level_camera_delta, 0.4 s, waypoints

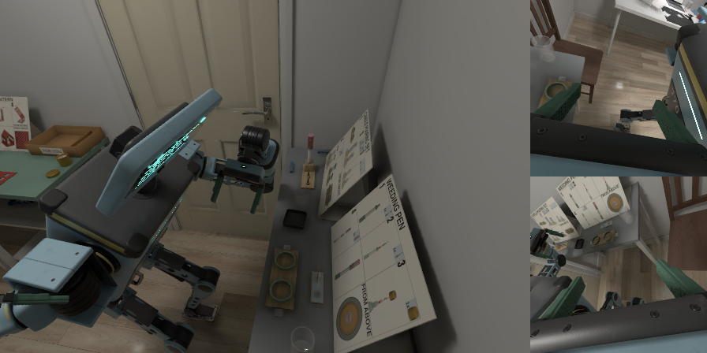R -368 458 177, 71 62 33, 8 40 -91, 110. L -119 538 559, -33 56 -76, -94 -12 32, 110. Base. Camera 782, -3 62 78, 100 5 0

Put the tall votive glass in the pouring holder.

R500500501 L500500501500500500500 B503479500
